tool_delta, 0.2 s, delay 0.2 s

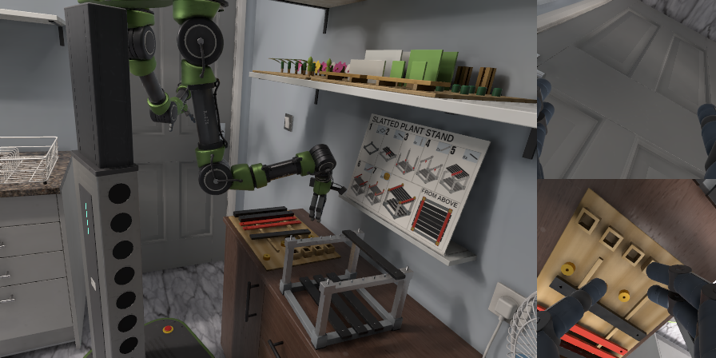R 219 495 1116, -2 100 0, -40 -1 -92, 36, tips 0 -27 146, 12 26 147, -12 26 147. L -469 360 1947, 1 88 48, -74 33 -59, 126, tips 0 75 145, 12 -74 147, -12 -74 147. Base. Camera 1471, 3 32 95, 100 -8 0

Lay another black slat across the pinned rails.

R423421541501501468501t500500500i500500500m500500500 L500500500 B500500500
